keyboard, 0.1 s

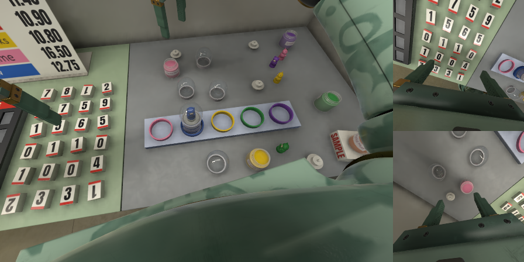R -61 238 416, 1 100 1, -49 1 -87, 70. L -315 229 107, 0 100 1, 96 0 29, 110. Base. Camera 1192, 0 92 40, 100 0 0

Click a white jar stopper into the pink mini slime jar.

R> a1 f6 w4 k1 e1 j1
